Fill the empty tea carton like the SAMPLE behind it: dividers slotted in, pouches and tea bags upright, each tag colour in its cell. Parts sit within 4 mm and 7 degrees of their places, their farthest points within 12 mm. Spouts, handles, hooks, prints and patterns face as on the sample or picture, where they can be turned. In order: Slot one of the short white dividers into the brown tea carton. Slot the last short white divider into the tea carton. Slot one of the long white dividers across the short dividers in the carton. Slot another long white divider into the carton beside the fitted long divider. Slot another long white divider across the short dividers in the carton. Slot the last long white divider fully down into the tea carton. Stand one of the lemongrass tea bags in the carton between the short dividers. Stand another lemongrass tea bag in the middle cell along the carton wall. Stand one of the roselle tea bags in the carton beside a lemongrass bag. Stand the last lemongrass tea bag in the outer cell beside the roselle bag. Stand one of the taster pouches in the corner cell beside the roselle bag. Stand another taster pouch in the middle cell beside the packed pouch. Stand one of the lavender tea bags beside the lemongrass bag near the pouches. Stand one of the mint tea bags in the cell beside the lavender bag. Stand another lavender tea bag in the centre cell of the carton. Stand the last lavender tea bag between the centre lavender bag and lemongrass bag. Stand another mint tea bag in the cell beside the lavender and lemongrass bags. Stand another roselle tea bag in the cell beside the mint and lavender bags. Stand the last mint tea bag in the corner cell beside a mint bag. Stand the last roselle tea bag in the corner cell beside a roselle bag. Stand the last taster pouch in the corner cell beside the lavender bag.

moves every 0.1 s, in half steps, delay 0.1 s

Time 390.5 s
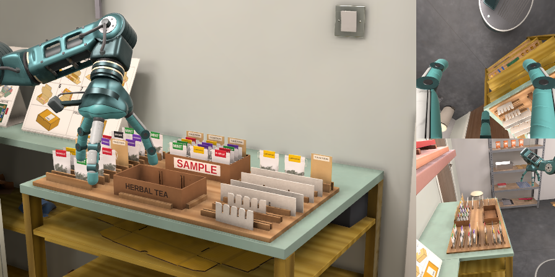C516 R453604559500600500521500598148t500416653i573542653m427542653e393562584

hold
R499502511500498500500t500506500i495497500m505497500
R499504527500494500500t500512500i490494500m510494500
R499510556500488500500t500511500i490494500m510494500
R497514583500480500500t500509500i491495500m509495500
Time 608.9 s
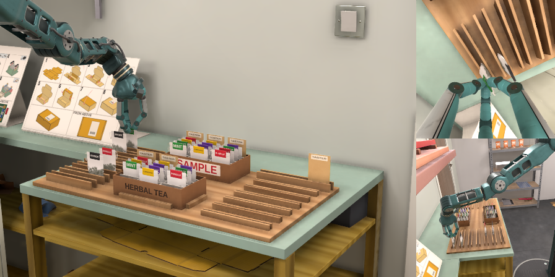C516 R441637752500600500400500505001t500492652i509505653m493504652e401563693

hold
Rt500508496
hold
R500498500
R500490500e500492500
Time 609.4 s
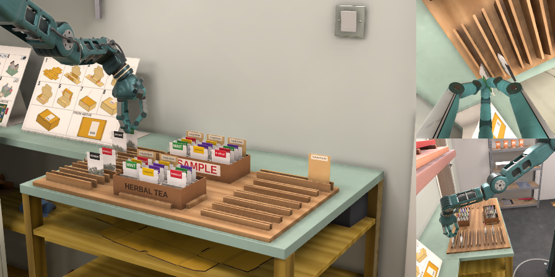C516 R441637752500600500400500505000t500493652i509505653m494504652e401563693

R500474500e500474500
R500458500e498464499
R500450500e499464497
R498452499e497466496
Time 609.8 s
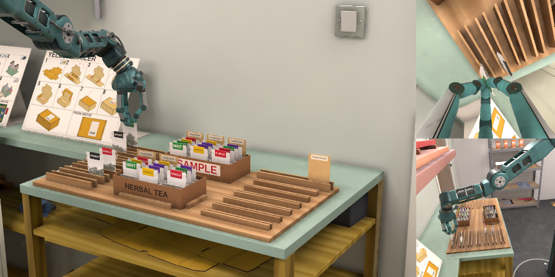C516 R441629753500600500400500505000t500493652i509505653m494504652e401557693

R500458500e498462499
R500472500e501456503
R500488500e503466504
Re501486503
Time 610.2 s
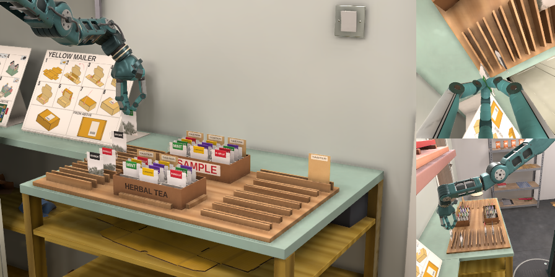C516 R441623752500600500400500505000t500493652i509505653m494504652e401549693

R500500500
hold
hold
R500482500
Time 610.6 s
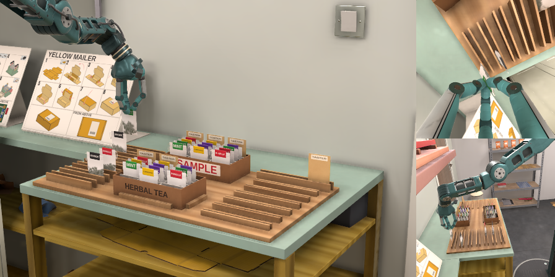C516 R441623753500600500400500505000t500493652i509505653m494504652e401549693

R502464496
R502448485
R503444465
R504458436
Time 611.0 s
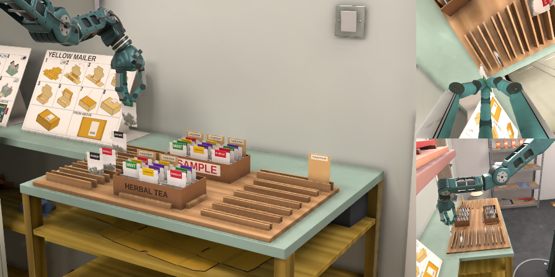C516 R442613749500600500400500505000t500493652i509505653m494504652e400557688

R507480408498500499500
R508496395
R509500393
R509500393
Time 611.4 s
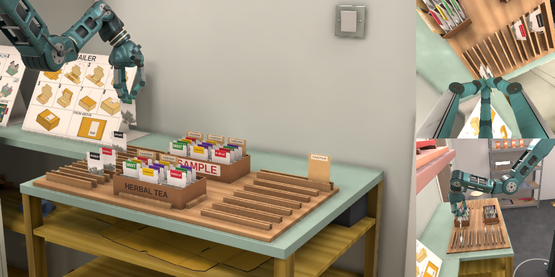C516 R443610728500600500400500505000t500493652i509505653m494504652e398573672

R509500393498500499500
R509502393
R509502393498502499500
R509500393
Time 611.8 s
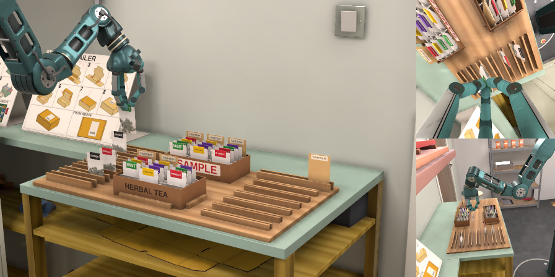C516 R445610705501600500400501506000t500493652i509505653m494504652e395582656

R508500395
R508500395498500499500
R508500395
R509500393
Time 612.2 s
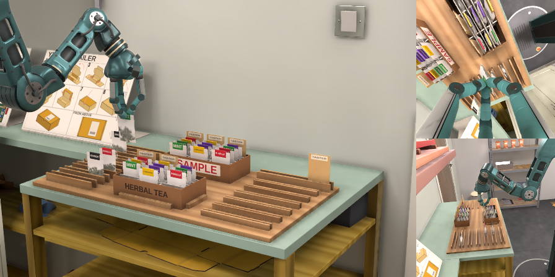C516 R447610682502600500400502506000t500493652i509505653m494504652e391588641

R510504396498500499500
R507518408
R505534425
R504548456
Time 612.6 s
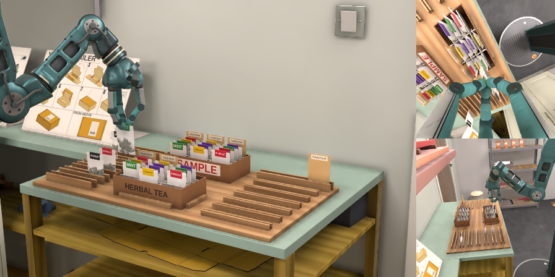C516 R449614661502600500400502506000t500493652i509505653m494504652e384590630

R501552482
R499536497
R500516500
hold
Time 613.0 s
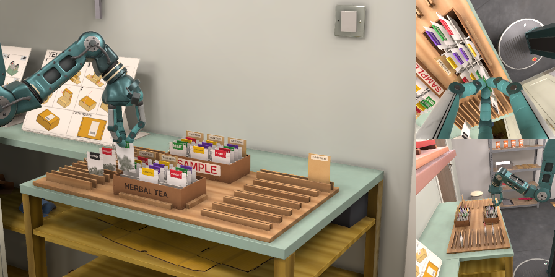C516 R449622659502600499400502506000t500493652i509505653m494504652e380591627

hold
hold
R499508502498502499500
R501518503
R499526502498502499500
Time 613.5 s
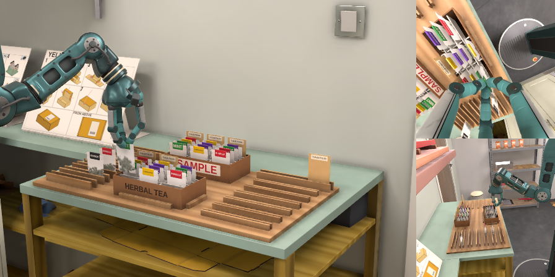C516 R449623659502600498400503507000t500493652i509505653m494504652e379591627

R499530502
R499538502
R500544500
R502542501
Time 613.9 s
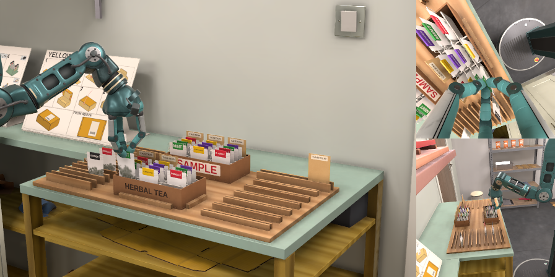C516 R449630660503600498400503507000t500493652i509505653m494504652e377591626

R502534501500500500500
R502520501t500504498i491495495m506496496
R500508500t500498500i498499498m499500499
R500502500t500494500i503502499m495503500
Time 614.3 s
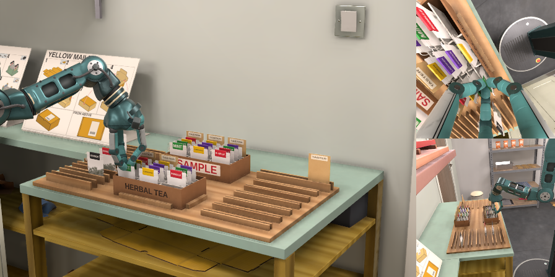C516 R449637660502600498400503507001t500492652i509505653m493504652e377591625

Rt500493501m494503501
Rt500494501i503502500m494503501
Rt500498501m497502501
Ri501500500
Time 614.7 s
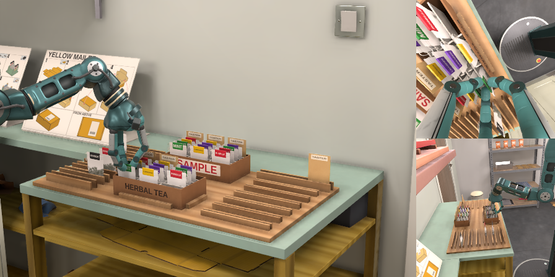C516 R449637660502600498400503507012t500485653i512507652m488507652e377591625

Rt500501500
Rm501500500
hold
R500494500
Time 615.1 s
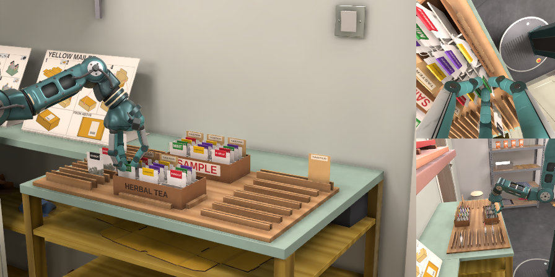C516 R449637660502600498400503507012t500486653i513507652m487507653e377591625

R500482500
R498468508t500496500i503502500m497502500
R491460525
R481464547500498500500m497502500
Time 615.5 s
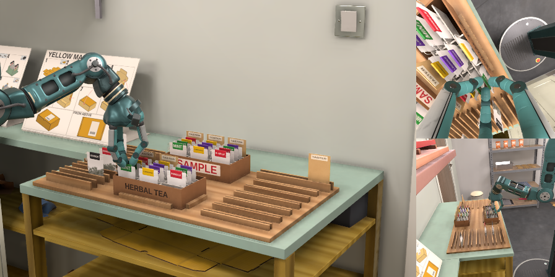C516 R449632661503600498400503507015t500484653i514508652m487508652e378591626

R470478570502498501500
R465490584
R462494589501498503500
R461494591503498504500
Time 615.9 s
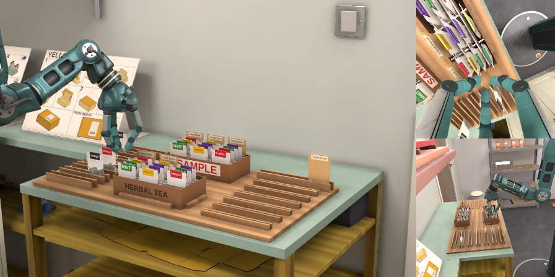C516 R442628676503600498400503506019t500482653i515509652m484509653e382590632

R462494589
R467494580502498501500
R474494563502498501500
R480496544
